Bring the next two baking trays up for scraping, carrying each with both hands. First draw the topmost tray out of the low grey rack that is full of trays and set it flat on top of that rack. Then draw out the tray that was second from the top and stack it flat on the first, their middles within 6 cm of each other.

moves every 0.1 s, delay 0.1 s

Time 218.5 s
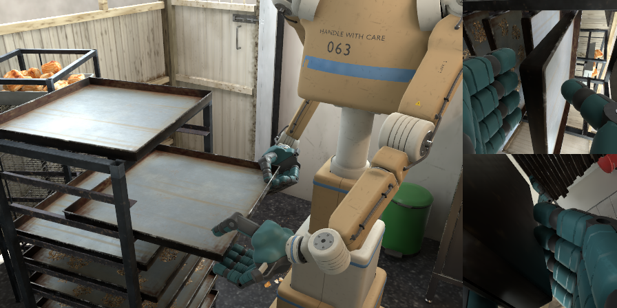C526 R533666535472506404560579487000t500481678i543503682m514503682r486503682l457503682e590593626 L498663453419533548471406517053t500541680i543462683m514462683r486462683l457462683e602596469

R501497501
hold
Rm500490495r500490495
hold
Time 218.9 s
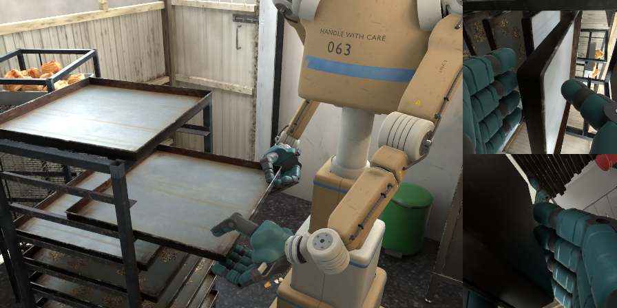C526 R534666535473506404560579488000t500482678i543503683m514503683r486503683l457503683e590593626 L498663453419534548471406517053t500541680i543462683m514462683r486462683l457462683e602596469

L501497501
hold
L502497501
hold
hold
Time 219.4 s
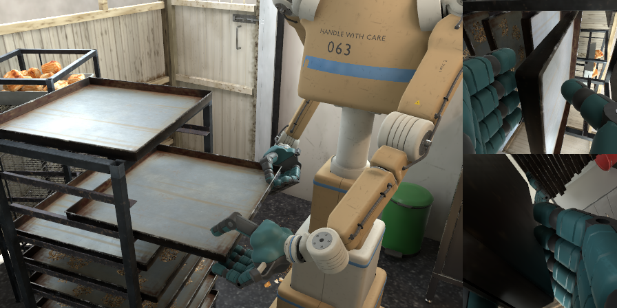C526 R534666535473506404560579488000t500482678i543503683m514503683r486503683l457503683e589593626 L497663453419534548471406517053t500541680i543462683m514462683r486462683l457462683e602596469

Rt500513495i500493497m500491496l500493497 L502498501t500499500i500501500m500501500r500501500l500501500
Rt500506498i500497499m500496498r500496498l500497499 L502499502t500495500i500505500m500505500r500505500l500505500
Rt500499500i500501500m500501500r500501500l500501500
Ri500501500m500501500r500501500l500501500 L502499503i500505500m500505500r500505500l500505500
R501497500t500498500i500501500m500501500r500501500l500501500 Lt500495500i500505500m500505500r500505500l500505500
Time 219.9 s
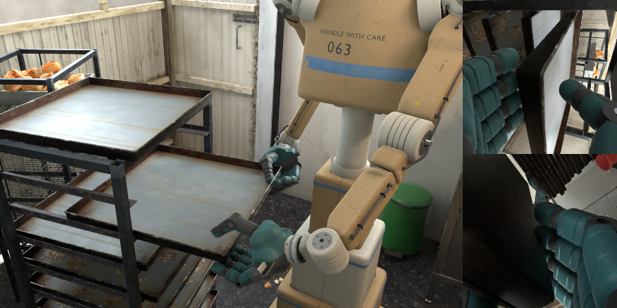C526 R534665535473506404560579488000t500481678i543505683m514505683r486505683l457505683e589593626 L498664454419534548471406517046t500538680i543466683m514466683r486466683l457466683e602596469

Rt500497500i500501499m500501499r500501499l500501499 L502499502i500505500m500505500r500505500l500505500
Rt500495500i500502499m500503499r500503499l500502499 L502498502t500495500i500505500m500505500r500505500l500505500
Rt500486501i500513499m500517500r500517500l500513499 L502498502t500496500i500505500m500505500r500505500l500505500
R502498501t500481502i500516500m500526500r500526500l500516500 L502499502t500496500i500504500m500504500r500504500l500504500
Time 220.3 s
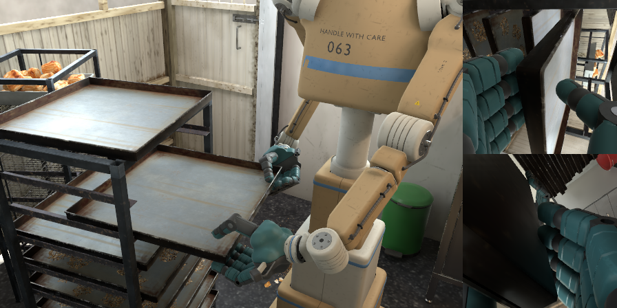C526 R534665535474505404559580488005t500478678i543509683m514509683r486509683l457509683e589593626 L498664454419534548471406517037t500534680i543471683m514471683r486471683l457471683e602596470

Rt500480502i500522500m500525499r500521499l500522500 L502499503t500496500i500504500m500504500r500504500l500504500
R502499501500500500500t500487501i500515500m500520499r500516500l500515500 Lt500496500i500505500m500499500r500499500l500499500
Rt500494501m500509500r500508500 L502498502t500496500m500499500r500499500l500499500
Rt500499500m500503500 L502499502t500496500i500505500
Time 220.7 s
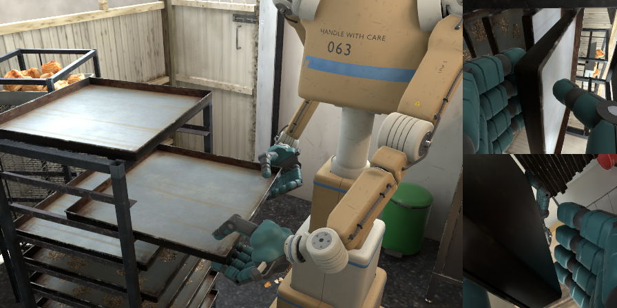C526 R534665535474505404559580488046t500460680i543532683m514532683r486532683l457532683e589593626 L498664455419534548471406517030t500530680i543474683m514474683r486474683l457474683e602597470

R502499501500499500500t500502500 L502499502t500496500i500505500
R508494501500495500500t500503500 Lt500496500
R514488502500491500500t500504500 Lt500496500
R516485505499489496500t500503500 Lt500496500
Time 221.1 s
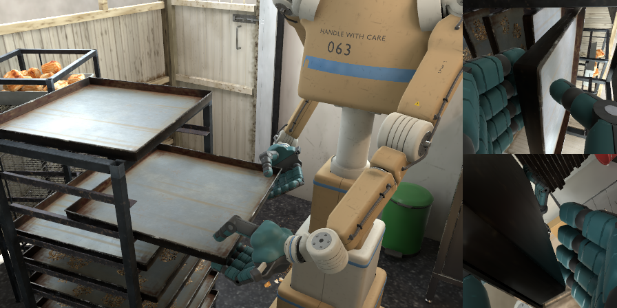C526 R536663535479505402560580491047t500461680i543533683m514533683r486533683l457533683e589593627 L498665455419534548471406517026t500526680i543474683m514474683r486474683l457474683e602597470

R515484507498489492500 Lt500496500
R511488505498492488500 Lt500496500i500501500
R508491502498494484500 L501498501t500496500i500501500
R507493502498494483500 Lt500496500i500501500
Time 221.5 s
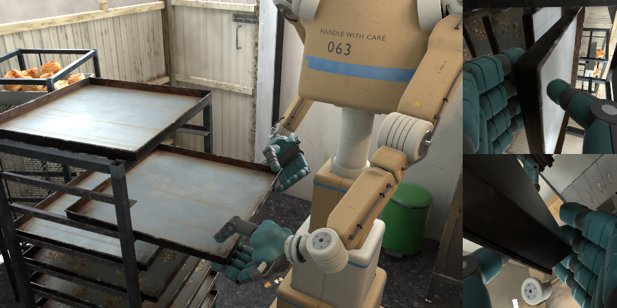C526 R542658537493504400572570498045t500463680i543533683m514533683r486533683l457533683e588589632 L498665455419534548471406517022t500522680i543474683m514474683r486474683l457474683e602597470

R507491502499494483500 Lt500496500i500501500
R507489503500493484500 Lt500496500i500501500
R507488505501491485500 Lt500496501i500501500
R508486507503488487500 Lt500496501i500501500
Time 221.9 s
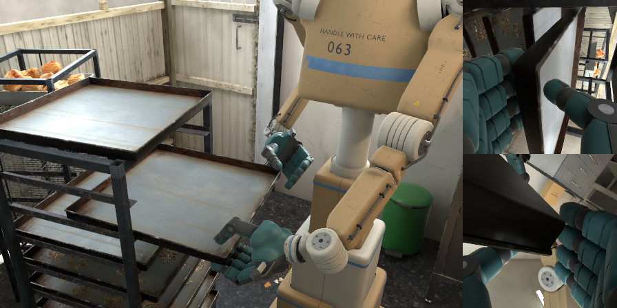C526 R544654538504504400587549506044t500463680i543533683m514533683r486533683l457533683e586588635 L498665455419534548471406517019t500518680i543473684m514473684r486473684l457473684e602597470

R507483509505486491500 Lt500496500
R506482510506484497500 Lt500495500i500501500
R506482510506484502500 Lt500499500
R507482509506484504500 Lt500495497i500503499m500503499r500503499l500503499
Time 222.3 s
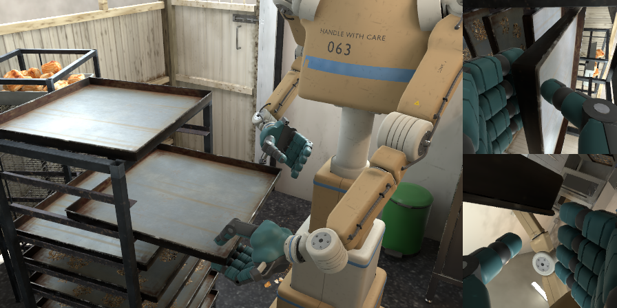C526 R548648542527511404588538529044t500463680i543533683m514533683r486533683l457533683e578584643 L498665455419534548471406517015t500514680i543473684m514473684r486473684l457473684e602597470

R508483509507484505500 Lt500488494i500506498m500506498r500506498l500506498
R508485508508484505500 Lt500481490i500510497m500510497r500510497l500510497
R508486508509485504500 L503496500t500482491
R508487507511487501500 L506493499499500499500t500486493i500507498m500507498r500507498l500507498
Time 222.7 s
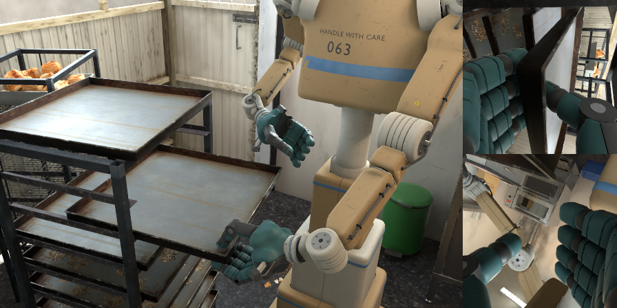C526 R551641546548525416575538554044t500463680i543533683m514533683r486533683l457533683e567578652 L498665455419534548471406517000t500504675i543479682m514479682r486479682l457479682e602597470

R509490506513488500500 L511488497499500497500t500490495i500507498m500507498r500507498l500507498
R508492505514489499500 L517481493499500497500t500491496
R506494505515490499500 L521477490499500497500i500508498m500508498r500508498l500508498
R503496504516490500500 L526476488499500496500
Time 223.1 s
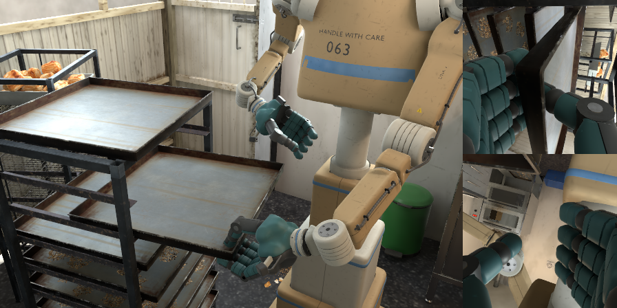C526 R554638549562540433563524573044t500463680i543533683m514533683r486533683l457533683e556575656 L502660453421538547467408519000t500501674i543478682m514478682r486478682l457478682e608603476

R500498502516490501500 L529476485499500497500i500509497m500509497r500509497l500509497
R496500501515490503500 L534481483499500498500
R492501500513490505500 L538487481t500491496i500509497m500509497r500509497l500509497
R487502501512489507500 L538492481
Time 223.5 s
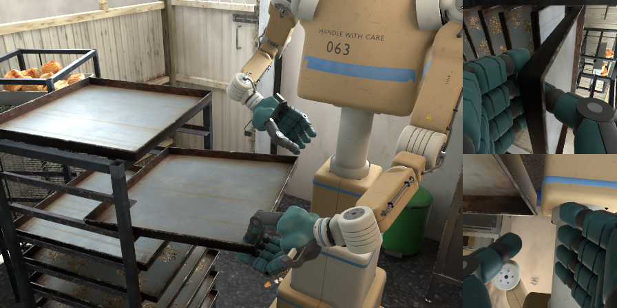C526 R553638550569556454551507586044t500463680i543533683m514533683r486533683l457533683e544579654 L515653447423544546461410521000t500501675i543479682m514479682r486479682l457479682e618609479

R482502502512488509500 L537494481
R477502502512489509500 L535495483501500502500
R473502503512490509500 L532496484
R471503505513493510500 L527496486501500502500
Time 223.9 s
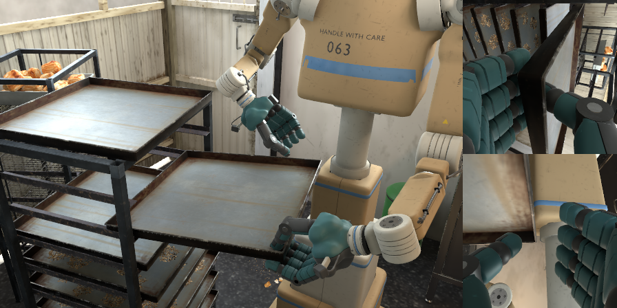C526 R543640552567571478535496593044t500463680i543533683m514533683r486533683l457533683e529587646 L530653440422543546462410520000t500501675i543479683m514479683r486479683l457479683e628610476

R471502505514496510500 L522495488
R473501505513498511500 L515495492
R475501505511499511500 L509495495
R480501505507498511500 L505495497
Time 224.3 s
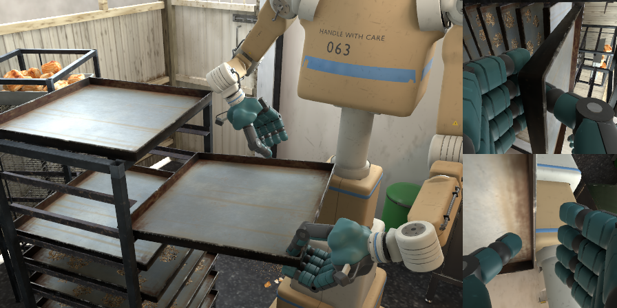C526 R530641554555583497532482593044t500463680i543533683m514533683r486533683l457533683e516592637 L538653436422542547463409520000t500501675i543479683m514479683r486479683l457479683e634610473

R485500504503497510500 L503496498501499501500
R492499502501498506500
L501495499
hold
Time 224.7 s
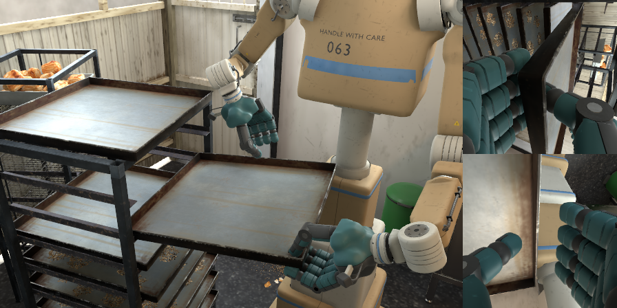C526 R524642555546589503532481593044t500463680i543533683m514533683r486533683l457533683e513592634 L538653435422542547463409520000t500501675i543479683m514479683r486479683l457479683e635610472

hold
hold
hold
R502499501
R503500502
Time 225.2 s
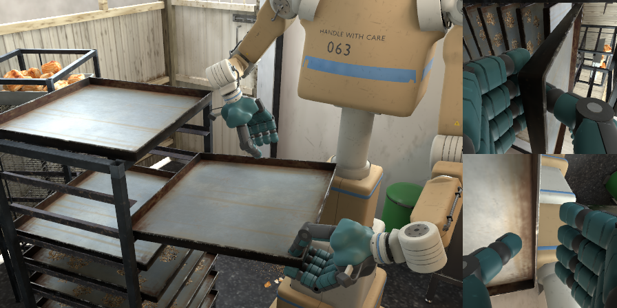C526 R524642555546589503532481593044t500463680i543533683m514533683r486533683l457533683e513593634 L538652435422542547463409520000t500501675i543479683m514479683r486479683l457479683e635610472

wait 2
Lt500492496i500510497r500510497l500510497
hold
R500501502500500501500t500504500i500496500m500496500r500496500l500496500
R495506505500499504500t500505500
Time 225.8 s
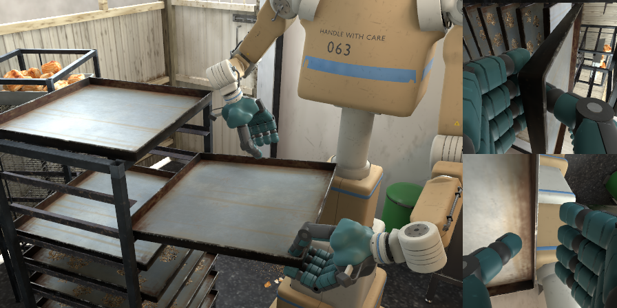C526 R524642555546589503532481593044t500463680i543533683m514533683r486533683l457533683e514593634 L538652435422542547463409520000t500501675i543479683m514479683r486479683l457479683e635610472

R493512506500499506500i500496500m500496500r500496500l500496500
R497516504499501506500t500505500i500496500m500496500r500496500l500496500
R500516502499502506500t500505500i500496500m500496500r500496500l500496500
R500514503500503506500i500496500m500496500r500496500l500496500
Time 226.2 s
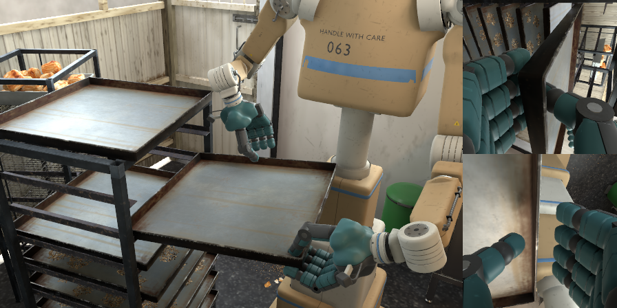C526 R521648557540592502533484593036t500468680i543529683m514529683r486529683l457529683e519594635 L538652435422542547463409520000t500501675i543479683m514479683r486479683l457479683e635610472

R498511503500503506500t500504500i500496500m500496500r500496500l500496500
R496507503t500504500i500496500m500496500r500496500l500496500
R496504502499501503500t500504500i500496500m500496500r500496500l500496500
R496502502t500504500i500496500m500496500r500496500l500496500
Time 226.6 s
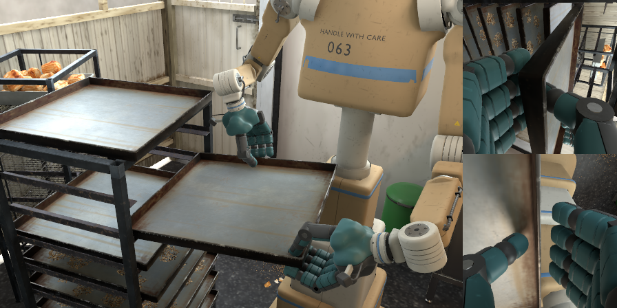C526 R520653558534594500537486592026t500472680i543524683m514524683r486524683l457524683e526596636 L538652435422542547463409520000t500501675i543479683m514479683r486479683l457479683e635610472

R498500502t500504500i500496500m500496500r500496500l500496500
R499500502i500496500m500496500r500496500l500496500
R500500502t500503500i500496500m500496500r500496500l500496500 Lt500493497m500510497
R501500502t500503500i500496500m500496500r500496500l500496500
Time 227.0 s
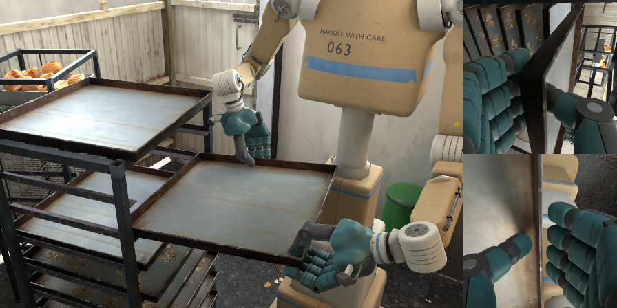C526 R518654558532595499538488592017t500476680i543519683m514519683r486519683l457519683e525595637 L538652435422542546463409521000t500501675i543479683m514479683r486479683l457479683e635610472

Rt500503500i500496500m500496500r500496500l500496500
Rt500503501i500496501m500496501r500496501l500496501
R502500501t500503501i500496500m500496500r500496500l500496500
Rt500503501i500495500m500495500r500495500l500499500
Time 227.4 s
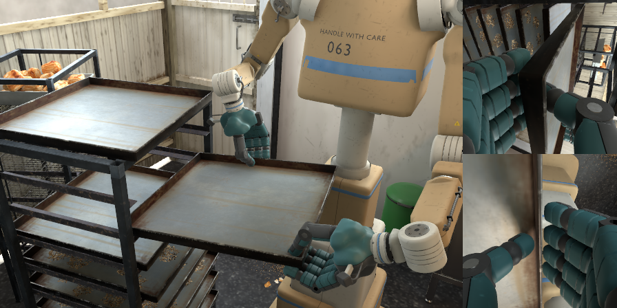C526 R518654558532595499538488592010t500479680i543515683m514515683r486515683l457515683e525595637 L538652435422542546463409521000t500502675i543479683m514479683r486479683l457479683e635610472

Rt500504501i500495500m500495500r500495500l500501500
Rt500504500i500495500m500495500r500495500
Rt500505500i500495500m500495500r500495500
Rt500502499i500498499m500498499r500498499l500498499
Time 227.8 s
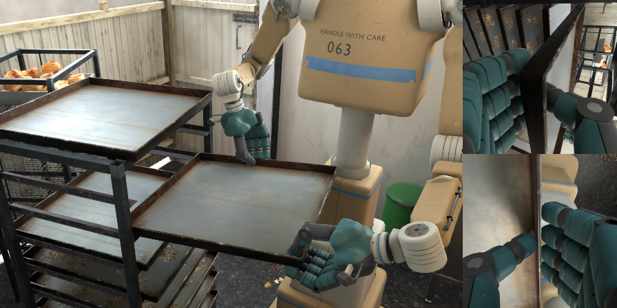C526 R518654559532595500537488592004t500483680i543512684m514512684r486512684l457512684e526595637 L538652435422542546463409521000t500502676i543479683m514479683r486479683l457479683e635610472

Rt500510495i500495497m500495497r500494497l500494497
Rt500518491i500491496m500491496r500491496l500491496
Rt500522489i500489495m500489495r500489495l500489495
Ri500490496m500490496r500490496l500490496
R501498500501500500500
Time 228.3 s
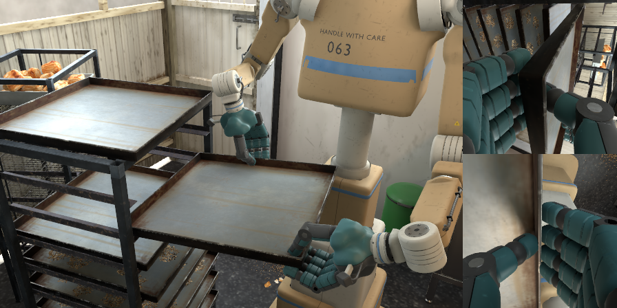C526 R518655559532595500536488592000t500485679i543511683m514511683r486511683l457511683e526595637 L538652435422542546463409521000t500502676i543479683m514479683r486479683l457479683e635610472

R501498501501499500500t500520490
R501498501500499501500
R501497501500500501500
hold
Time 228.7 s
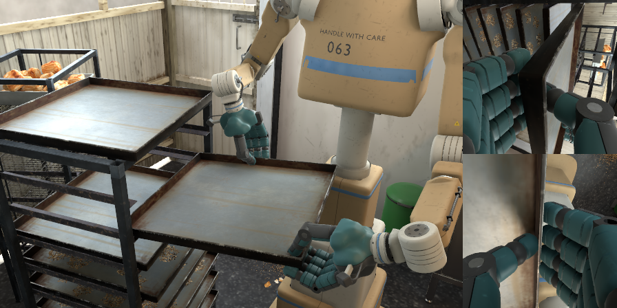C526 R518654559532595501533488594000t500485679i543510683m514510683r486510683l457510683e525595636 L538652435422542546463409520000t500502676i543479683m514479683r486479683l457479683e635610472

hold
hold
R502497500 L502497500502499504500t500494497i500510496
R502495500 L504496500502499506500
R504493500 L505495500503499508500
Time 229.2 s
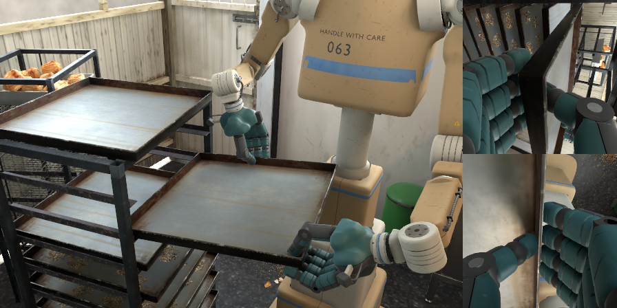C526 R518654559532595501533488593000t500485679i543510683m514510683r486510683l457510683e525595636 L538652435422541547464409520000t500502676i543479683m514479683r486479683l457479683e635610472

R505491500500500501500 L506494500503500509500
R505491500 L506495500502500508500
R503492500 L505495500501500507500t500489496i500509497m500508497r500508497l500508497
R502491501 L504496500500500506500
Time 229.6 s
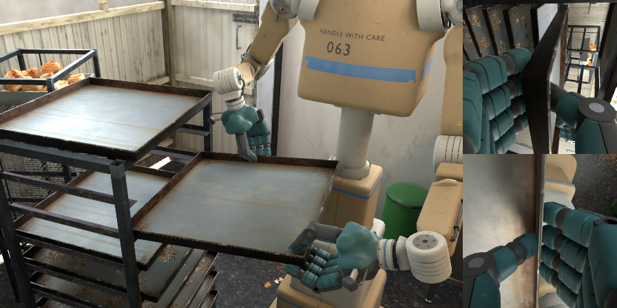C526 R520652558532595501533488594000t500485679i543510683m514510683r486510683l457510683e525595637 L540651435418532548472405516000t500506677i543479683m514479683r486479683l457479683e637610471

R501493501 L503495500
L502496500499501504500t500487494i500508497
L502496500499501504500
hold
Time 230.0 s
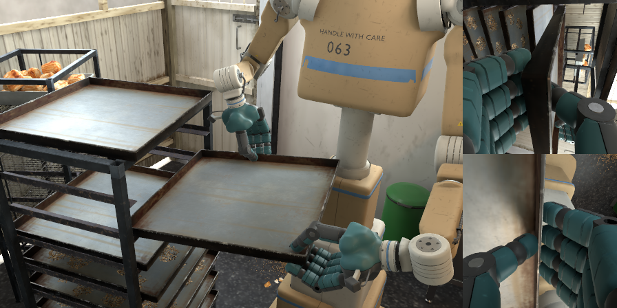C526 R520651558532595501533488594000t500485679i543510683m514510683r486510683l457510683e524595637 L540651435417530548475404515001t500506678i543479683m514479683r486479683l457479683e637610471

R502496501
R507495500500501499500 L506494499499501503500
R513494498499501498500 L511491497499502502500
R520492495499501496500 L517487494498502501500
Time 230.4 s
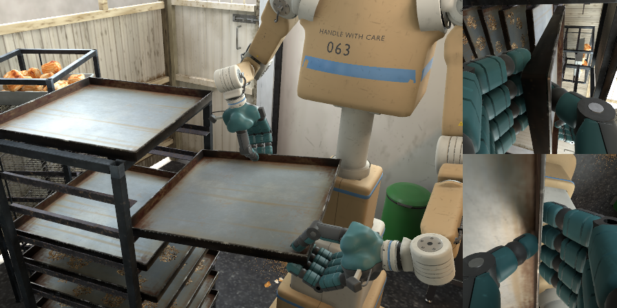C526 R521650558534594500534488593000t500485679i543510683m514510683r486510683l457510683e525595637 L541650434417530548474405515001t500506678i543479683m514479683r486479682l457479682e638610471

R525490492499502495500 L520484491498502501500
R525489489498502494500 L522483489498502501500
R521488487497501494500t500520491i500490496m500490496r500492497l500492497 L520482486498502501500
R509488480496499494500 L516482481498500502500
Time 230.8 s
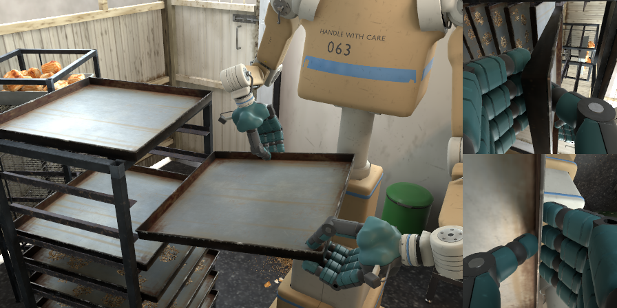C526 R531647554541591497534488593000t500485679i543510683m514510683r486510683l457510683e534600633 L549644430420534548470406516001t500506678i543479683m514479683r486479683l457479683e643609469

R496487474495498495500 L510480477497498503500t500486493l500508498
R487479471495498496500 L504473474497498504500
R484469470496498497500 L500464475498498504500
R487461472497498497500 L500457477498499503500
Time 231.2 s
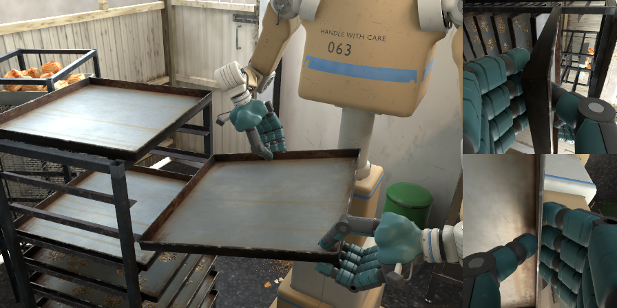C526 R529640543546589493531491595000t500485679i543510683m514510683r486510683l457510683e526604625 L552635419418537545467407516002t500506678i543478683m514478683r486478683l457478683e647605462

R492457475497499496500 L500452479497500503500
R497456478497500496500 L500450481
R499455479498500496500 L501451482498501503500
R499454480499500496500 L501451483
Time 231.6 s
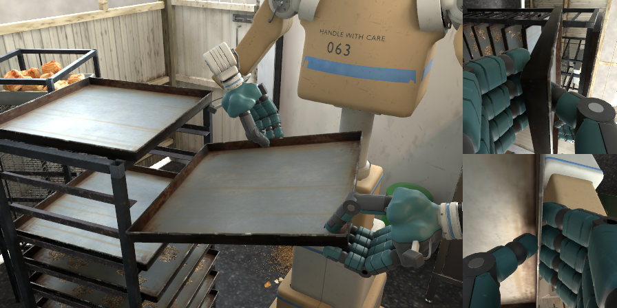C526 R526623532550586492529492595000t500485679i543510683m514510683r486510683l457510683e503601614 L551616409418539542465408517001t500506678i543478683m514478683r486478683l457478683e648598453

R499454480498500497500 L500451483
R500453481498500497500 L500451484498502504500
R501450482 L501450485
R501448484 L501450487
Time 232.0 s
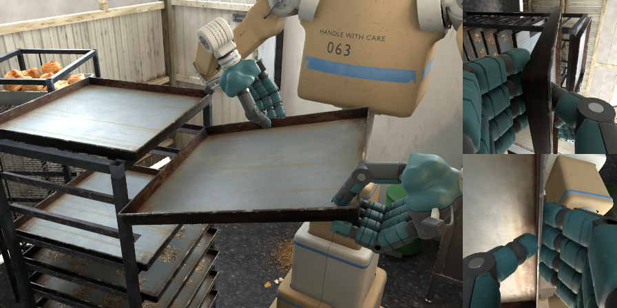C526 R525604524553584492528491596000t500485679i543510683m514510683r486510683l457510683e485592602 L551595401419541542463409518001t500506678i543478683m514478683r486478683l457478683e647589443

R499448486 L500453489499502506500
R493449490500500501500t500519491i500489495m500490495 L494456493500502507500
R487452493501500502500 L488462497500501508500
R483464498500500502500 L482474501500501508500
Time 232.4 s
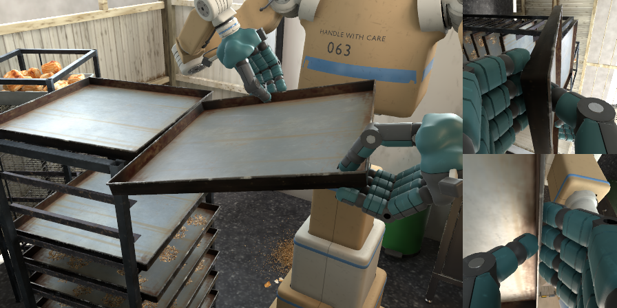C526 R523583519551586493528490596000t500485679i543510683m514510683r486510683l457510683e469577588 L549576395418538542466408516001t500506678i543478683m514478683r486478683l457478683e645578435

R482478501500500501500 L482487505500502508500
R488489503500500500500 L489495506t500487493i500510497m500509497r500509497l500508498
hold
R501496500
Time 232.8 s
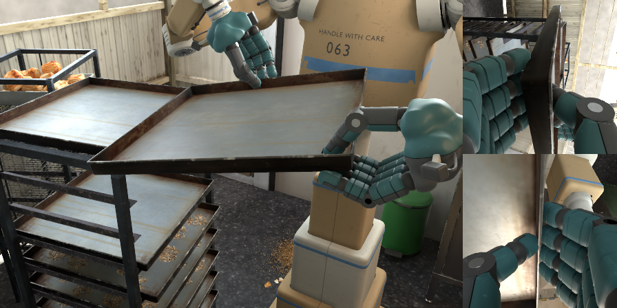C526 R517576519550587495528490595000t500485679i543510683m514510683r486510683l457510683e462563588 L542571396416534543470406515000t500504677i543479682m514479682r486479682l457479682e640576434

hold
R499496499 L501499502
R490495502500500501500 L492500504499501505500
R479493506501500502500 L480502508499501507500
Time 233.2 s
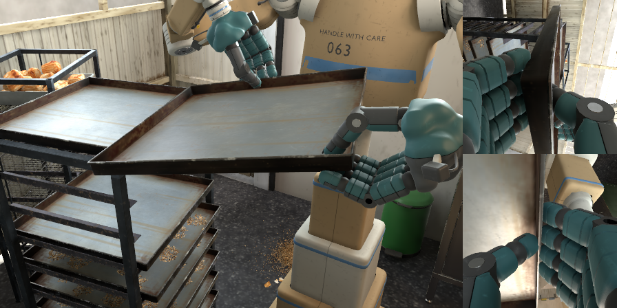C526 R517575519549587495528490595000t500485679i543510683m514510683r486510683l457510683e461562589 L542571396416534543470406515000t500504677i543479682m514479682r486479682l457479682e640576434

R466494510502499503500 L467506512500502508500
R457495514502499504500 L459509516500502509500
R454497516502500505500 L455511518500501509500
R456499518502500504500 L456512519500501508500
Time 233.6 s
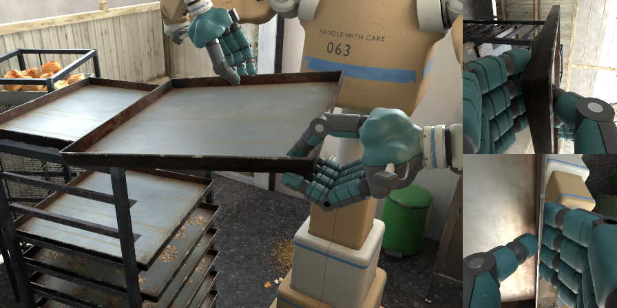C526 R501574523545589499528487595000t500485679i543510683m514510683r486510683l457510683e460549599 L526575400414527544476404513000t500504677i543479682m514479682r486479682l457479682e631579437

R457501518502499503500 L458512520499501508500
R458503519502499503500 L460512520499501507500
R458505520501499503500 L459512521499501506500
R458506522501499502500 L459511522498500505500
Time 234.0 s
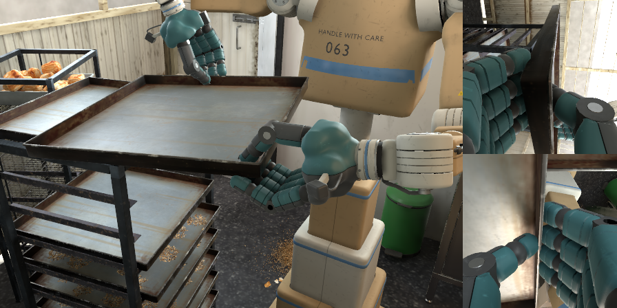C526 R481577530541591502527485595000t500485679i543510683m514510683r486510683l457510683e462534610 L507581408413522544481402511000t500504677i543479683m514479683r486479682l457479683e617581443

R459507523 L461510523498500505500
R462507523 L463510523
R464507523 L465510522
R466508522500499501500i500488494m500489495l500493497 L468510521
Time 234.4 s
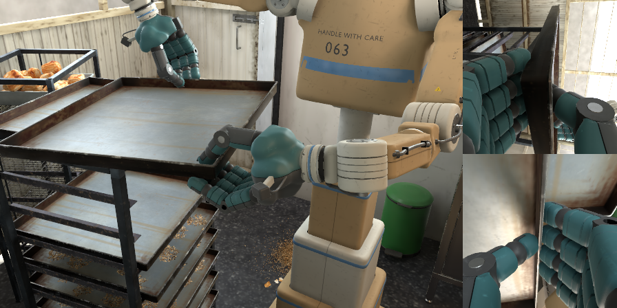C526 R463582539541591503527485595000t500485679i543510683m514510683r486510683l457510683e465525615 L489586416412521543482402510000t500504677i543479683m514479683r486479683l457479683e605581449

R469509522501499501500 L470510521
R472509522 L472511521
R476509521 L477512519498500504500
R482509519501499501500 L483513518
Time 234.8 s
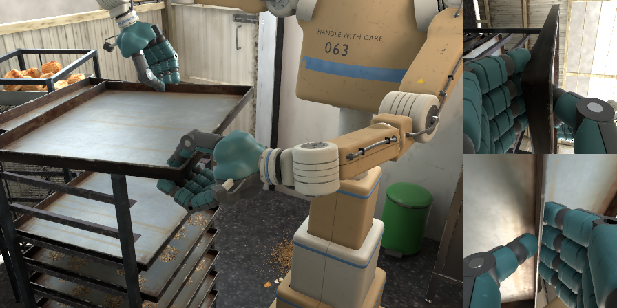C526 R448587547540591504527484595000t500485679i543510683m514510683r486510683l457510683e465528616 L474592424412521543482402510000t500504677i543479683m514479683r486479683l457479683e595577453

R489509515501499502500 L491512514498501502500
R495508512r500493497l500492496 L496511511497501500500
R498505509501500502500 L500507508497500499500
R499502507 L502505506498500499500
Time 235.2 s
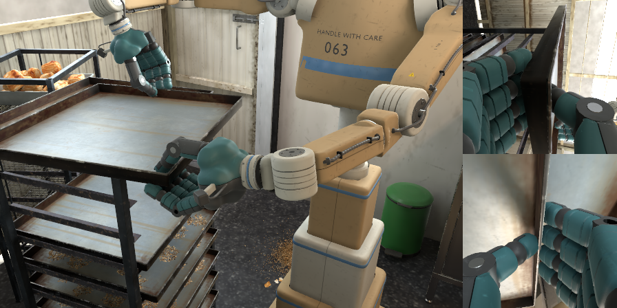C526 R442593551539592505526484595000t500485679i543510683m514510683r486510683l457509683e465531617 L468598429413522543481402511000t500503677i543480682m514480682r486480682l457480682e590574455

R501499506 L503502505
L504500503499500500500
hold
hold
R504496502 L504496502500500501500
